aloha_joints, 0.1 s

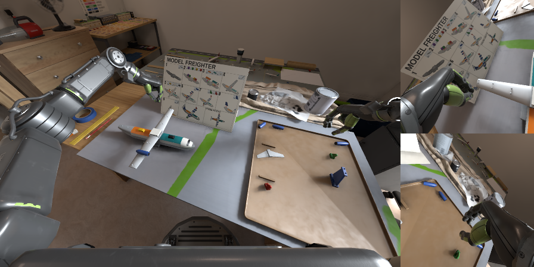R joints 81 90 -78 94 88 -56 4, 457 -521 147, -1 1 -100, 100 1 -1, 24, tips 15 27 124, 24 66 126, 6 66 126, -9 40 66, -22 39 59. L joints 85 32 -73 50 103 -70 -45, 647 208 151, 1 0 -100, -52 85 -1, 0, tips 15 -42 124, 24 -50 125, 6 -50 125, -10 -42 60, -21 -40 55. Torso joints 277. Base. Head 0 49. Camera 99 -2 534, 65 0 -76, 0 -100 0
[1.483, 0.559, -1.271, 0.876, 1.793, -1.227, -0.780, 0.00, 0.015, -0.042, 0.124, 0.024, -0.050, 0.125, 0.006, -0.050, 0.125, -0.010, -0.042, 0.060, -0.021, -0.040, 0.055, 1.411, 1.571, -1.356, 1.637, 1.539, -0.986, 0.071, 0.25, 0.015, 0.027, 0.124, 0.024, 0.066, 0.126, 0.006, 0.066, 0.126, -0.009, 0.040, 0.066, -0.022, 0.039, 0.059, 0.277, 0.000, 0.000, 0.000, -0.001, 0.860]

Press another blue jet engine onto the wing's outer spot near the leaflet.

[1.483, 0.559, -1.271, 0.875, 1.794, -1.227, -0.780, 0.00, 0.016, -0.044, 0.124, 0.024, -0.049, 0.125, 0.006, -0.049, 0.125, -0.010, -0.042, 0.060, -0.021, -0.041, 0.055, 1.396, 1.528, -1.332, 1.392, 1.647, -1.001, -0.162, 0.25, 0.015, 0.027, 0.124, 0.024, 0.066, 0.126, 0.006, 0.066, 0.126, -0.010, 0.041, 0.066, -0.020, 0.038, 0.058, 0.277, 0.000, 0.000, 0.000, -0.001, 0.860]
